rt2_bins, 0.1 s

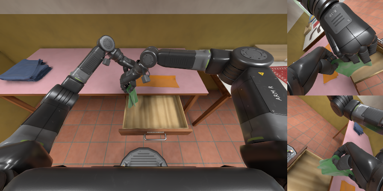R 419 77 1005, 0 -1 -100, -1 100 -1, 0, tips 16 47 121, 19 61 126, 3 57 126, -13 52 122, -27 54 109. L 522 74 1005, 0 0 -100, 1 100 0, 0, tips 17 -47 121, 21 -60 127, 3 -51 124, -13 -48 122, -28 -51 109. Base. Head 0 52. Camera 78 1 1413, 60 0 -80, 0 -100 0

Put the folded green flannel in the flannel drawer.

0 120 129 126 128 128 128 255 128 128 128 128 128 128 128 128 128 128 128 128 128 128 128 120 129 126 128 128 128 254 128 128 128 128 128 128 128 128 128 128 128 128 128 128 128 128 128 128 128 128
